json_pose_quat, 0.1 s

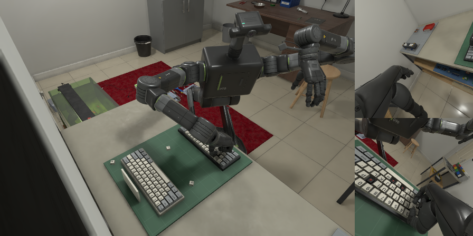R 534 -164 40, 6 4 -100, -49 87 0, 4, tips 18 32 107, 19 59 109, 7 44 68, -10 41 61, -21 40 55. L 458 172 243, 0 0 -100, -100 0 0, 96, tips 15 12 123, 21 -106 124, 4 -106 125, -13 -107 122, -28 -104 102. Base. Camera 1112 -401 754, -75 9 -65, 13 99 -2
{"right": {"position": [0.534, -0.164, 0.040], "rotation": [0.032, -0.250, 0.968, 0.010], "gripper": 0.004, "thumb": [0.018, 0.032, 0.107], "index": [0.019, 0.059, 0.109], "middle": [0.007, 0.044, 0.068], "ring": [-0.010, 0.041, 0.061], "little": [-0.021, 0.040, 0.055]}, "left": {"position": [0.458, 0.172, 0.243], "rotation": [0.001, -0.708, 0.706, -0.001], "gripper": 0.096, "thumb": [0.015, 0.012, 0.123], "index": [0.021, -0.106, 0.124], "middle": [0.004, -0.106, 0.125], "ring": [-0.013, -0.107, 0.122], "little": [-0.028, -0.104, 0.102]}, "base": [0.000, 0.000, 0.000]}

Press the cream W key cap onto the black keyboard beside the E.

{"right": {"position": [0.536, -0.164, 0.035], "rotation": [0.027, -0.249, 0.968, 0.005], "gripper": 0.000, "thumb": [0.018, 0.034, 0.105], "index": [0.019, 0.055, 0.107], "middle": [0.007, 0.044, 0.069], "ring": [-0.010, 0.040, 0.061]}}
